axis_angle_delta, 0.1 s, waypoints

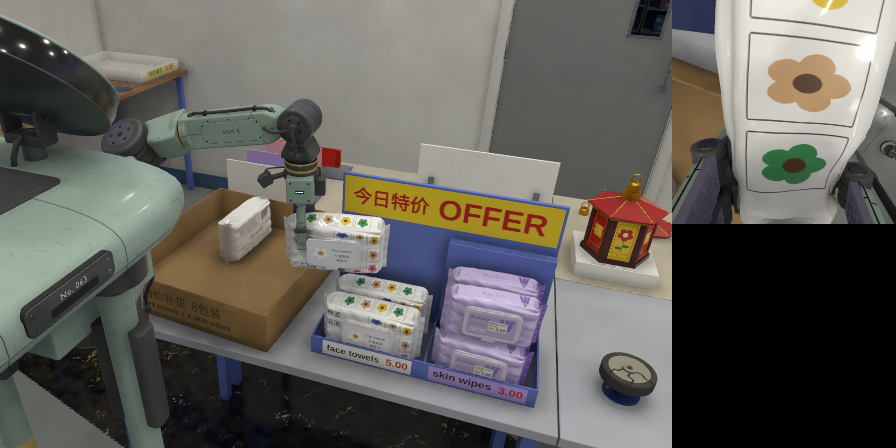R 564 -210 1004, 5 -1 -100, -96 -27 -5, 43. Base. Camera -355 -568 1570, 84 26 -48, 31 -95 3

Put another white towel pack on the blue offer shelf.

position: 0.8 -4.0 0.5; rotation: -0.30 -0.24 -0.92 2.3; gripper: 3.6
base: 0.0 0.0 0.0
